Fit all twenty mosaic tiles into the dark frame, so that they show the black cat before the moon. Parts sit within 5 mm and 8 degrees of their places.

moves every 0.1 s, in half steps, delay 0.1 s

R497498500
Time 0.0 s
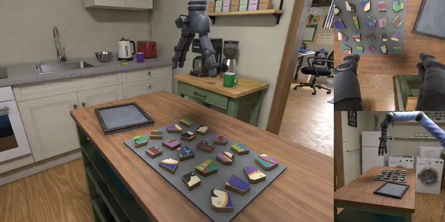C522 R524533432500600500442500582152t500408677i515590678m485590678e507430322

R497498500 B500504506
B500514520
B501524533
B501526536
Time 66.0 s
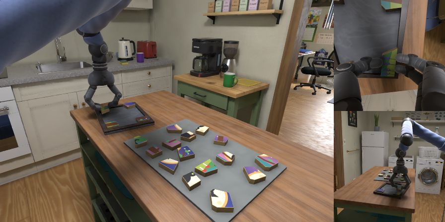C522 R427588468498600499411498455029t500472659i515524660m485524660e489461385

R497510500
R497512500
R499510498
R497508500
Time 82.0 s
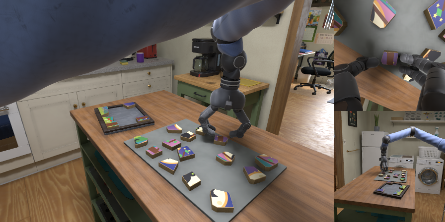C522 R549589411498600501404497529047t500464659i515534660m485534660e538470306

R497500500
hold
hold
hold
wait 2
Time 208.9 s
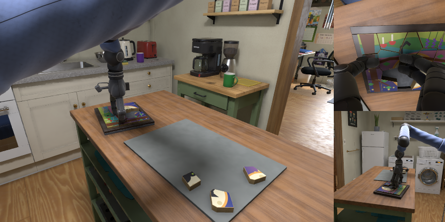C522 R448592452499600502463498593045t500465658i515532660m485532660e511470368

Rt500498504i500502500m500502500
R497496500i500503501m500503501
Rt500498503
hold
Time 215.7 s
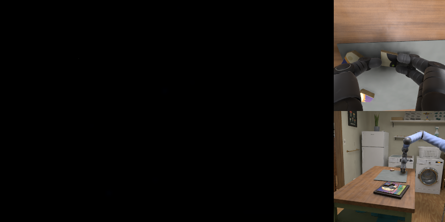C522 R518592360498600503443497582034t500470659i515527660m485527660e539479255

R497496500
R496492501
R491478511t500504499i500496499e496486508
R484464524t500503499m500497499e495472522
R471460546i500497499
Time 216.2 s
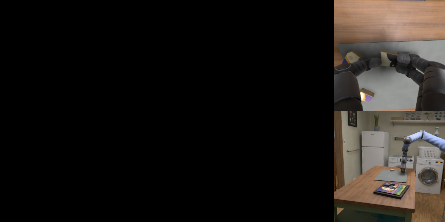C522 R518591360498600503443497582034t500470659i515527660m485526660e539478256

R458466568t500503499m500498499
R445480589i500498499e503472602
R434490608500502500500t500502499e501472628
R430496615e498478633
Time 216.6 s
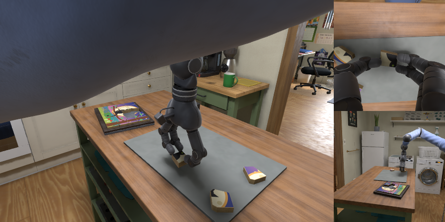C522 R508584378499600502444498583034t500470659i515527660m485526660e539468280

R428496613500502500500e492486630
R430496612501502502500e487492627
R428496613e481496626
R428498613503502500500e474498624
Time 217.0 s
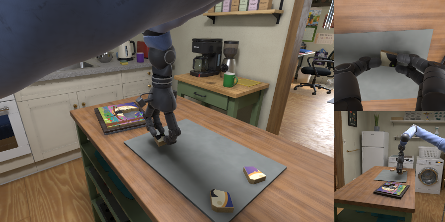C522 R495584399499600501445498584034t500470659i515526660m485526660e537465303

R428498613e469500621
R432498611501502502500e464504618
R430496615e458506617
R431498614502502499500e453508614
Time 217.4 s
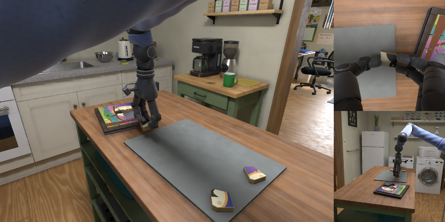C522 R480584424498600501446498584034t500470659i515526660m485526660e529463332

R430498615e448510612
R430500615503502500500e443512609
R433500610e441512600
R443502593503502500500e445512584
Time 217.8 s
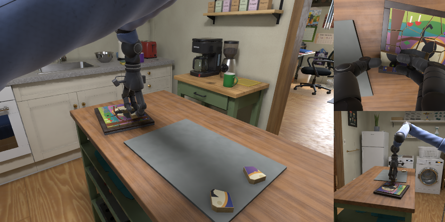C522 R465584450499600501447498585034t500470659i515526660m485526660e516464358

R454504576e455516567
R469504553
R480504532
R490504513
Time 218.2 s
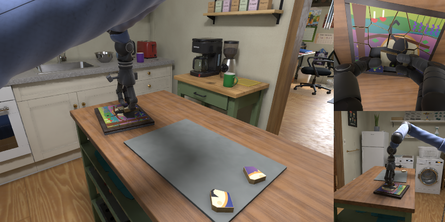C522 R455585467498600501448498585034t500470659i515526660m485526660e506467373

R497506503
R499504498
R499502498
R497500500
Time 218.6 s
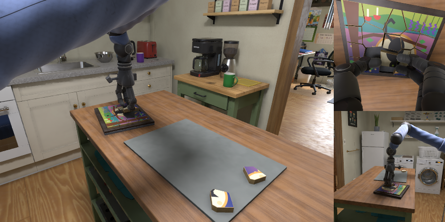C522 R454587469498600502448497585034t500470659i515526660m485526660e505468375

hold
hold
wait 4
R499500498
hold
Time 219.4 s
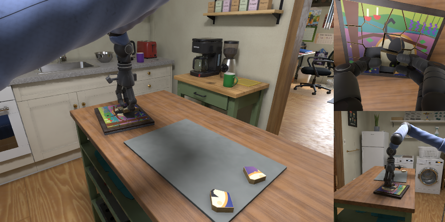C522 R454587468498600502448497585034t500470659i515526660m485526660e505468374

hold
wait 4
R497502503
R497506503499502498500
R497510503
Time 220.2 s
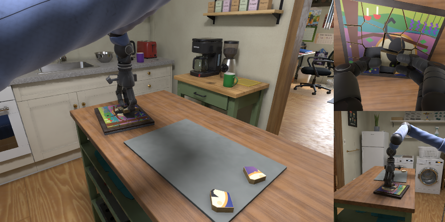C522 R454588469498600502448497585034t500470659i515526660m485526660e505469375

R496512501
R497510500
R497506500
R493506501
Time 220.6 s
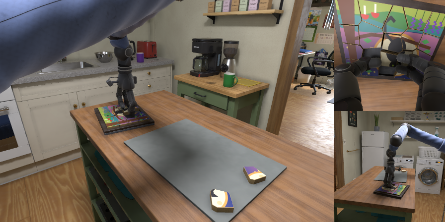C522 R454591469499600502449498586034t500470659i515526660m485526660e505470376

R488508502
R491508502
R496506501t500502499i500499499m500499500
Rt500501500i500499500
